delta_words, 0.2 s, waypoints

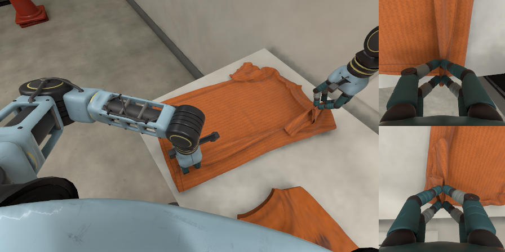R 436 452 348, 0 100 0, -51 0 86, 0, tips 17 -6 132, 19 8 132, -19 8 132, -19 -7 132. L -8 523 172, 0 100 0, 39 0 -92, 0, tips 18 4 132, 19 -11 131, -19 -9 131, -19 6 132. Base. Head 12 60. Camera 1399, 0 87 50, 100 0 0

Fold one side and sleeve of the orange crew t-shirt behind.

R left 1 down 2 away 4 tipaway 0t501523486i500466478m500466478r500533477 L left 1 down 1 away 4 tipaway 0t500477486i500532481m500531480r500469478 E500500
